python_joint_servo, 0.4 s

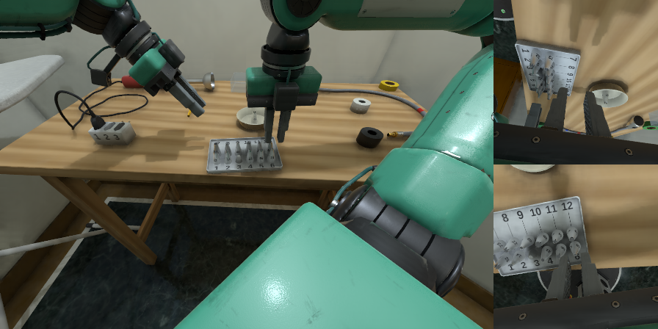R joints 3 120 35 136 137 -91 93, 299 -297 68, 0 0 -100, -61 -79 0, 14. L joints 130 -2 -108 78 -15 66 -66, 451 -220 99, -34 -45 -82, 79 -61 1, 22. Torso joints 290. Camera 114 -56 283, 53 -47 -71, -67 -75 0
right.servo_j([0.049, 2.087, 0.613, 2.381, 2.385, -1.587, 1.631])
right.gripper.move(0.014)
left.servo_j([2.270, -0.032, -1.890, 1.355, -0.266, 1.154, -1.158])
left.gripper.move(0.022)
torso.move(0.290)

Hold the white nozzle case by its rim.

right.servo_j([0.048, 2.088, 0.613, 2.382, 2.384, -1.585, 1.632])
left.servo_j([2.235, -0.074, -1.911, 1.417, -0.285, 1.036, -1.143])
